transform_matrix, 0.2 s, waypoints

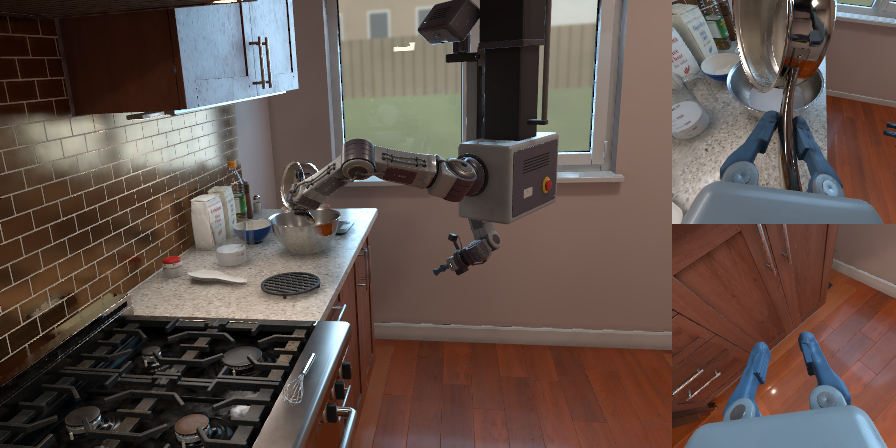R 330 -142 825, 84 2 -54, 3 -100 1, 32. L 544 300 1129, 63 -67 -39, -77 -61 -19, 12. Base. Camera -771 1484 1548, 68 -68 -27, -72 -69 -6
right matrix: 0.543 0.029 0.839 0.330 0.025 -1.000 0.019 -0.142 0.839 0.010 -0.544 0.825; gripper: 0.032
left matrix: 0.106 -0.767 0.633 0.544 -0.418 -0.611 -0.672 0.300 0.902 -0.194 -0.386 1.129; gripper: 0.012
base: 0.000 0.000 0.000

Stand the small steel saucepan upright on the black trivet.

right matrix: 0.543 0.029 0.839 0.330 0.025 -1.000 0.018 -0.142 0.839 0.011 -0.543 0.825
left matrix: 0.010 -0.730 0.684 0.502 -0.704 -0.491 -0.514 0.369 0.710 -0.476 -0.518 1.151; gripper: 0.000
base: 0.000 0.001 0.001
